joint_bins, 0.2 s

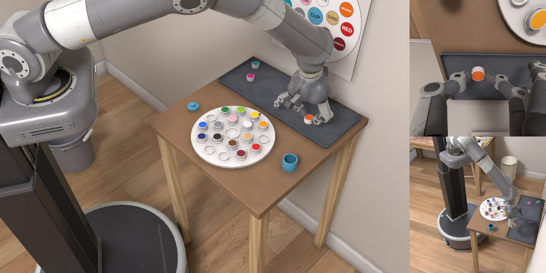R joints 22 63 29 80 -44 42 -111, 743 -3 865, 16 10 -98, -47 88 1, 23, tips 0 -23 176, 30 103 173, 0 23 177, -30 105 172. Torso joints 853. Base. Camera 312 -786 1687, 10 69 -72, 98 -21 -7

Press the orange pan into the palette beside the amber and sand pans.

139 113 129 164 126 108 131 13 128 128 128 128 125 129 128 128 128 128 126 129 128 128 128 128
